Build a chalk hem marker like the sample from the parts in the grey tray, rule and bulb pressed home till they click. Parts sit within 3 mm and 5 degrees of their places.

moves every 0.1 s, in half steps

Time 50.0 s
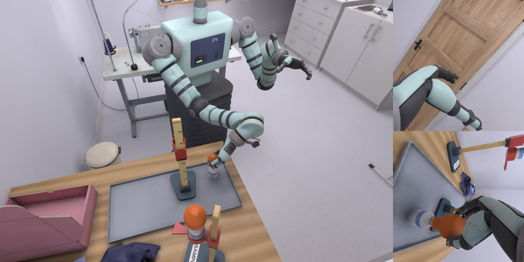C545 R513660370446579529453500412038t505513604i517563605m502563605e498643430 L581590411463504407407501537081t513510603i518411604m503411605e591652495

R492542501
R492542501
R492536501
R494518502
R494512502
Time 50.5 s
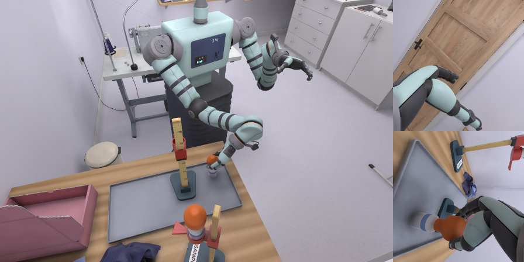C545 R513663370446579530453501412038t501512603i515562604m503563604e497644430 L582591410464504407407501537081t513510603i518411604m503411605e591652495

R494504500
R496492500
R498480500
R498468500
R498464502t510550477m501483494
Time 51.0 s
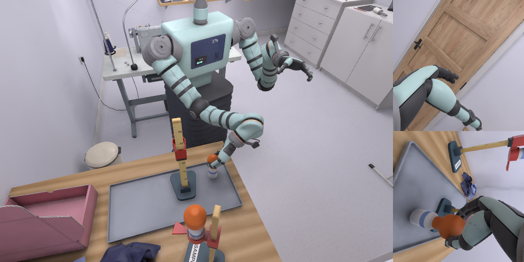C545 R512659369447579530453502412039t508511604i516562605m503562605e499644431 L581591409463504407407501537081t513510603i518411604m503411605e591652495

R498472504
R498480504
Rt508550477
hold
hold
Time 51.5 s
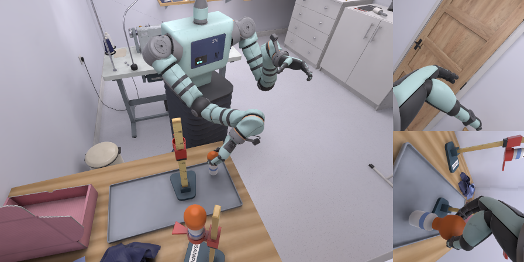C545 R513656370447579530453502412038t505511604i516562605m504562605e500642431 L581591409463504407407501537081t513510603i518411604m503411605e591652495

R498496500
hold
hold
hold
R500494500498496500500t510547481i501470489
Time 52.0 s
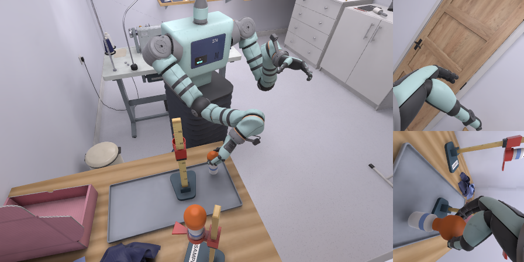C545 R513656370447579530453502412038t503512603i516562605m504563605e500642431 L581591410463504407407501537081t513510603i518411604m503411605e590652495

R502488498498488498500t509541486i501475492m500485495
R504480494498480496500t508536490i501478494m500487496
R503472492496472496500t508532492i502480495m501488497
R505464492494462496500t507530493i500482495m501489497
R505458490492456495500t507528494i499483496e452516469
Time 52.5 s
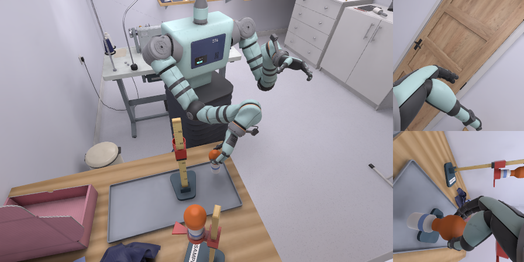C545 R514649367444582512478499402039t503511603i519562605m504563605e495645429 L581591410463504407407501537081t513510603i518411604m503411605e591652495

R503452490492452495500t506527495i499484496m500490497e450514467
R499446492492448495500t506526495i498485496e450510469
R496442494490448495500t506525495
R492438497490448497500t506525496i499486497
R488436501490448499500
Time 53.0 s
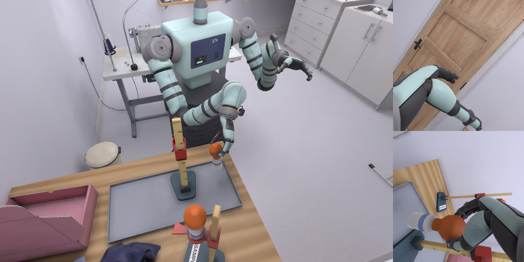C545 R514636364449584480522490403039t504511603i518562605m504563605e481648420 L581591409463504407407501537081t513510603i518411604m503411605e591652495

R484434503490450499500t506524496m500491498
R478432505488450499500e441486460
R474430506488448499500e439482460
R468426508490448501500e446480463
R465426510490450503500e452476467
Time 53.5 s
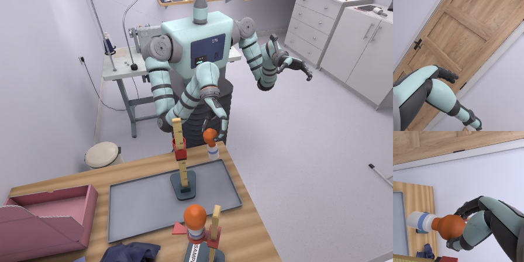C545 R508615364469579447569480430039t505511604i519562605m504563606e466644410 L581591409463504407407501537081t513510603i518411604m503411605e591652495

R459426513492450505500e450470465
R455428513493448509500e450466465
R449434509495448510500e429456463
R442442508499450510500e401444462
R436452506501454512500t504524496i498486497m500491497e396444475
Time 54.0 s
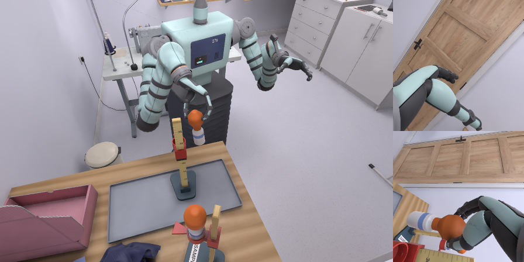C545 R496598366493574433595485473039t505511604i519562605m504563606e447633400 L581591409463504407407501537081t513510603i518411604m503411605e591652495

R436466502503456514500e419460491
R444478498505462514500e446476500
R456488495507470512500e462484502
R468496496505480510500e474490504
R480500497503488508500
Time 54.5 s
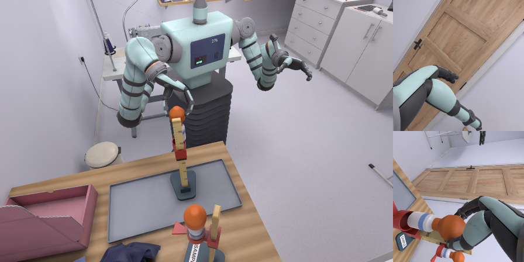C545 R483595365504576436600496501040t505510604i518562605m504563605e431626400 L581591409463505407407501537081t513510603i518411604m503411605e591652495

R490500499502494504500
R496498502
hold
hold
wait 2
R502496504
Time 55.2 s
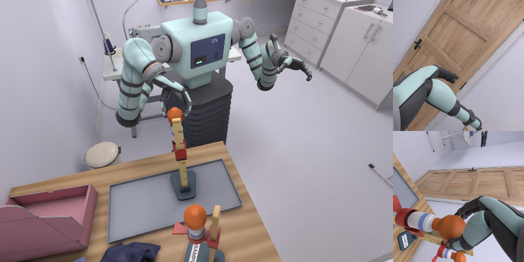C545 R482596365504577436600497503040t505510604i518562605m504563605e430626400 L581591409463504407407501537081t513510603i518411604m503411605e591652495

R504496504
Rt503524496
hold
hold
R500496504
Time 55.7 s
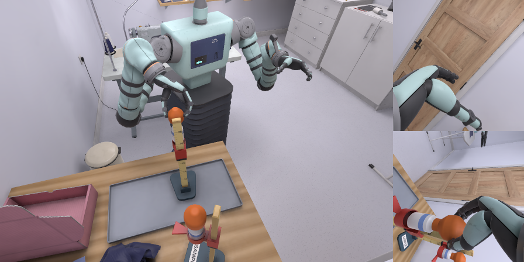C545 R483595365504577436600497503039t503510604i518562605m504563605e430626400 L581591409463504407407501537081t513510603i518411604m503411605e591652495

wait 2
R500498504
R500500504498500498500
R500502504
R498504504
R498506504500500498500
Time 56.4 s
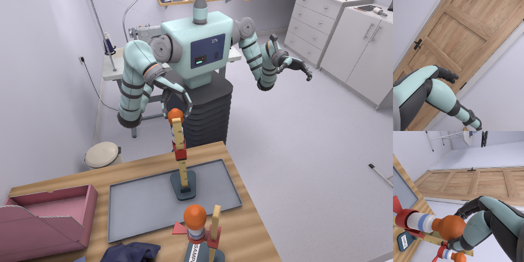C545 R482597365505576436600496503039t503510604i518562605m504563605e431628401 L581591409463504407407501537081t513510603i518411604m503411605e591652495

R500508504
R500512504
R500512502
R500512500
R500512500e516518507
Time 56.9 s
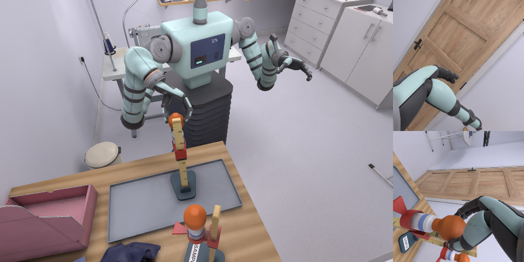C545 R482601365506577436600495503039t503510604i518562605m504563605e432633403 L581591409463505407407501537081t513510603i518411604m503411605e591652495

R500510502
R502506502
R502502504
hold
R500498502
hold
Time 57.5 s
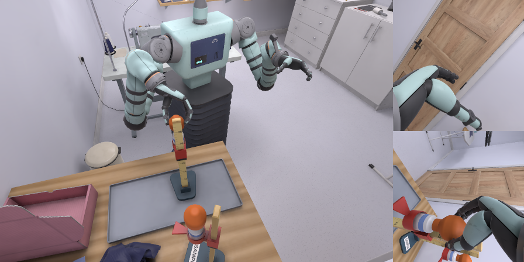C545 R483603365506576436600495503039t503511604i518562605m504563605e434635404 L581591409463504407407501537081t513510603i518411604m503411605e591652495

Rt506524496m501491497
hold
Rt503512499i499493499m500495499
Rt499500500i500499500m499500500
Rt500499500i500501500m499501500
Rt500499500i500502500m500502500
R500496504t500499500i500503500m500502500
R500492506t500498500i500503500m500503500
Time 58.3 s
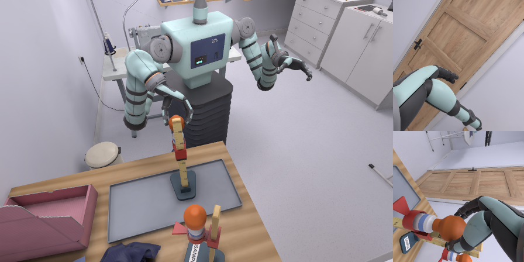C545 R483603365506577436600495503044t502508603i518564606m504565605e434635404 L581591409463504407407501537081t513510603i518411604m503411605e591652495

R499486510t505493500i500510500m500509500
R499480518t507489501i500514500m500513500
R498470528t508486501i500518500m500517500
R496458536t506490500m500514499
R497448544t504495500m500508500e465442482
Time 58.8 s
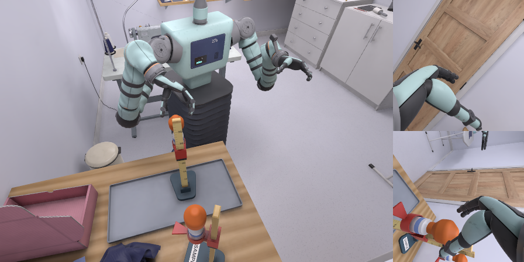C545 R482597370505576436600495503077t510494604i518584606m504582606e427628402 L581591409463504407407501537081t513510603i518411604m503411605e591652495

R497440550e463430482
R497440550i500501500m500501500e463426486
R497446546t501500500e469432492
R496458536
R498470526
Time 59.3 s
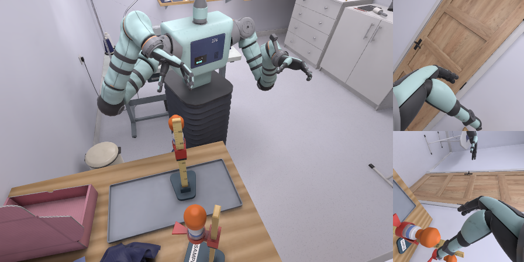C545 R481583382505576436600496503080t512493604i518585606m503586605e418609399 L581591409463504407407501537081t513510603i518411604m503411605e590652495

R499482516
R501490508
hold
hold
hold
